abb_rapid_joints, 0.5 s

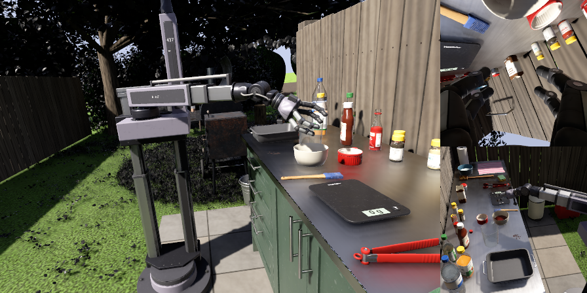R joints -54 63 97 6 -31 -74, 540 697 184, 46 73 -51, -67 66 34, 68, tips 18 -42 147, 18 42 147, -18 42 147, -18 -42 147. Torso joints 888. Camera 1397 279 375, -96 7 -27, 9 99 -8
MoveAbsJ [-54.0,63.4,96.8,6.1,-30.6,-73.6], vmax, fine, tool0;
g_MoveTo 67.8;
Set_thumb [18.4,-41.9,146.7];
Set_index [18.4,41.9,146.7];
Set_middle [-18.4,41.9,146.7];
Set_ring [-18.4,-41.9,146.8];
Set_torso [888.3];

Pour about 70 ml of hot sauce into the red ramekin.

MoveAbsJ [-59.0,93.7,126.1,20.3,-33.3,-102.0], vmax, fine, tool0;
g_MoveTo 68.3;
Set_thumb [18.4,-42.0,146.7];
Set_index [18.4,42.8,146.6];
Set_middle [-18.4,42.8,146.6];
Set_ring [-18.4,-43.1,146.6];
